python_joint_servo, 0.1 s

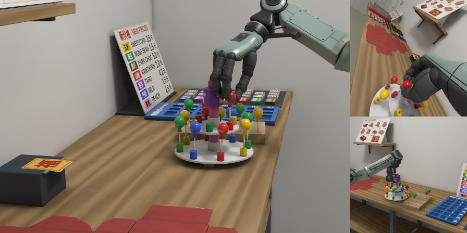R joints 27 18 97 49 -100 -67, 601 -76 1029, 14 15 -98, 56 81 20, 21, tips 20 36 149, 31 75 149, 8 76 150, -14 51 67. Torso joints 777. Base. Camera 317 1330 1324, 28 -93 -24, -96 -29 -2
arm.servo_j([0.471, 0.321, 1.691, 0.854, -1.742, -1.169])
arm.gripper.move(0.021)
arm.move_thumb(0.020, 0.036, 0.149)
arm.move_index(0.031, 0.075, 0.149)
arm.move_middle(0.008, 0.076, 0.150)
arm.move_ring(-0.014, 0.051, 0.067)
torso.move(0.777)
base.move(0.000, 0.000, 0.000)

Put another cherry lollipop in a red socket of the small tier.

arm.servo_j([0.477, 0.317, 1.685, 0.855, -1.738, -1.181])
arm.gripper.move(0.006)
arm.move_thumb(0.020, 0.044, 0.147)
arm.move_index(0.030, 0.072, 0.148)
arm.move_middle(0.008, 0.072, 0.148)
